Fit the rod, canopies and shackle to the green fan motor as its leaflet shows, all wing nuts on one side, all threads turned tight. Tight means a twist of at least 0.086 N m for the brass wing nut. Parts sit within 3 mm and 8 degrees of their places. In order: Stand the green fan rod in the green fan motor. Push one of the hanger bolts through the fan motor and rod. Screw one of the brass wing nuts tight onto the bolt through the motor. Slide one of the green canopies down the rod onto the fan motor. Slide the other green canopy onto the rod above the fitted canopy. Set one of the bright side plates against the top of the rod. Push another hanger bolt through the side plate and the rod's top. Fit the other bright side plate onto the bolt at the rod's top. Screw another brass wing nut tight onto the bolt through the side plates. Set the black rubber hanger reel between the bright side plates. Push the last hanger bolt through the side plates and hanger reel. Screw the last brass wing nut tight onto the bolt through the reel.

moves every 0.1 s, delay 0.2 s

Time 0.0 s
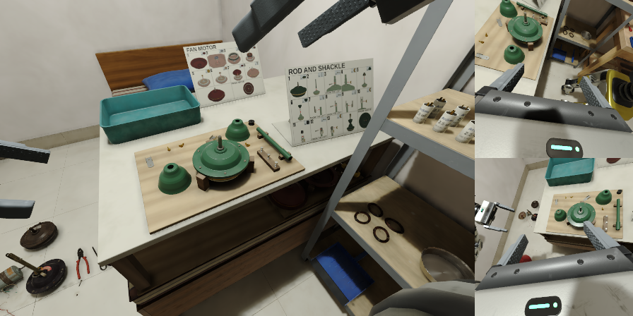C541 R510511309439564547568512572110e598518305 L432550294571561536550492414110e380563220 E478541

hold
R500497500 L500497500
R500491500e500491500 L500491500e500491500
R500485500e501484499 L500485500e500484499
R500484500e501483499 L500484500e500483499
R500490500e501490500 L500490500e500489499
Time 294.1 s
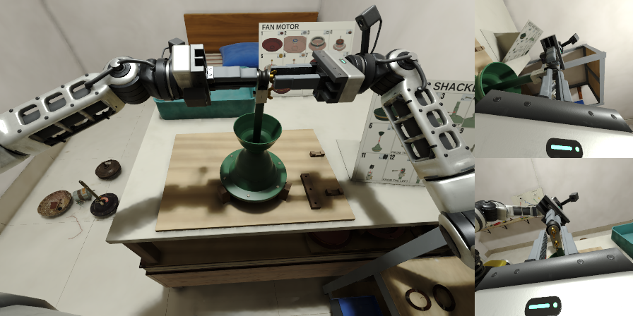C549 R515541332400500494494499600028e590571272 L508541332600500506503409459009e395555288 E508549

R500500500517500502500 L500500500441500497500
R500500500517500501500 L500500500440500497500
R500500500517500501500e493504501 L500500500440500497500
R499500500516500501500 L500500500441500497500
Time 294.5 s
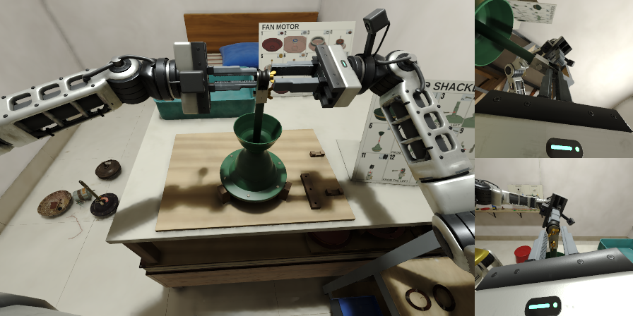C549 R515541332400500494495471595028e588572272 L508541332600500505497416555009e393546289 E508549

R500500500516500501500 L500500500441499496500
R500500500517500501500 L500501500440499497500
R497500500517500501500 L500500500440500497500
R495500500515500501500 L500500500445500497500
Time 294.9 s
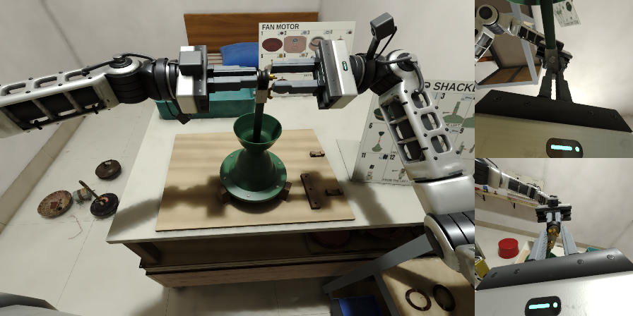C549 R515541332400500494495451587028e586573273 L508541332600500506494479597009e392541290 E508549

R496500500510500500500 L500500500465500498500
hold
hold
hold
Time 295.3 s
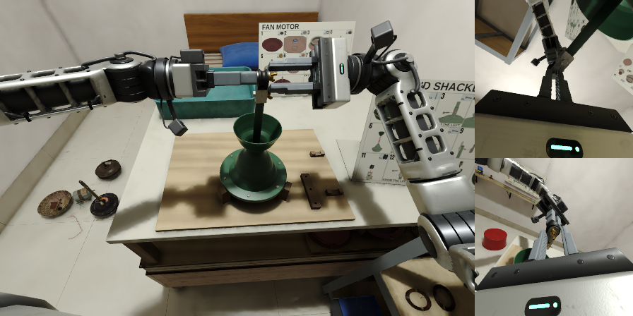C549 R514541332400500494495435576028e584574273 L508541332600501506494542591009e392535291 E508549

R500500500500500500472
hold
hold
hold
R500500500496500500500 L500500500513500500500
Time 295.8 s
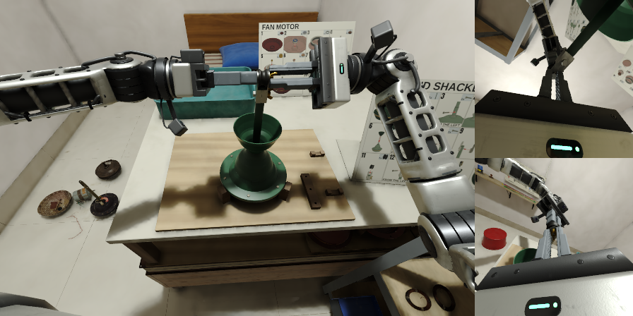C549 R514541332400500494495435576010e584574273 L508541332600501506494542591009e392535291 E508549

R500500500489500500500 L500500500536500502500
R500500500484500499500 L500500500553500503500
R500500500483500499500 L500500500559501503500
R500500500483500499500 L500500500560501504500
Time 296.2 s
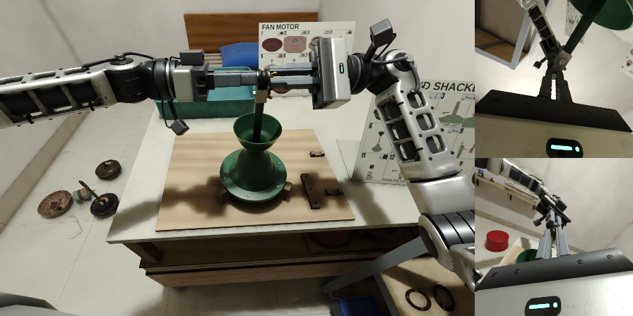C549 R514541332400500494495441581010e584574273 L508541332600501506494518598009e392537291 E508549

R500500500483500499500 L500500500560500504500
R500500500483500499500 L500500499560500503500
R500500500483500499500 L500500499560501503500
R500500500483500499500 L500501500559501504500
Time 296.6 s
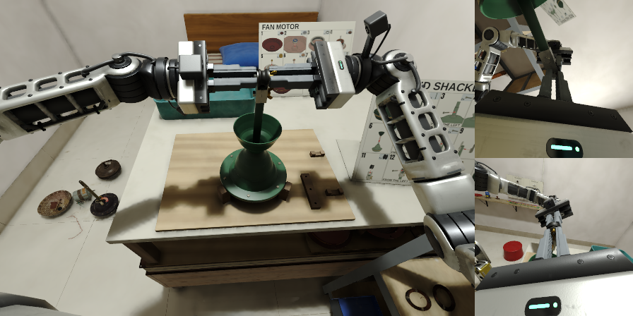C549 R514541332400500494495463593010e586573273 L508541332600501506496436576009e393544290 E508549

R500500500483500499500 L500501500559500504500
R500500500483500499500 L500500500560500503500e504513498
R500500500484500499500 L500500500560501503500
R500500500484500499500 L500500500559501504500
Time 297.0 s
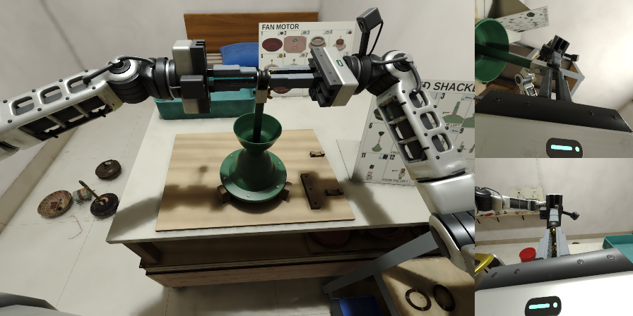C549 R514541332400500494494488599010e587572273 L508541332600501506501400498009e394551288 E508549

R500500500483500499500 L500500500559500504500
R500500500483500498500 L500500500560500503500
R500500500483500498500 L500500500560501503500
R500500500483500499500 L500500500560501503500
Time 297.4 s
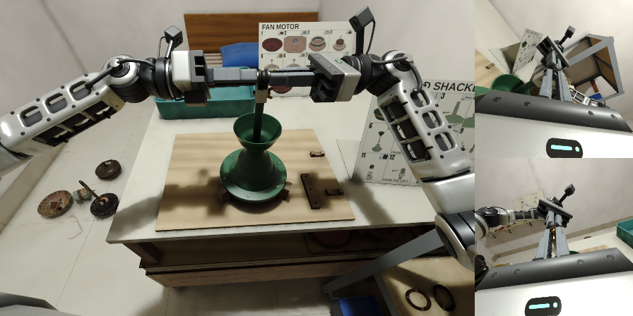C549 R514541332400499494494513599010e589571273 L508541332600501506505438422009e396557287 E508549

R500500500483500499500 L500500500560500503500
R500500500483500499500 L500500500559500503500
R500500500484500499500 L500500500559500504500
R500500500484500499500 L500500500560500504500
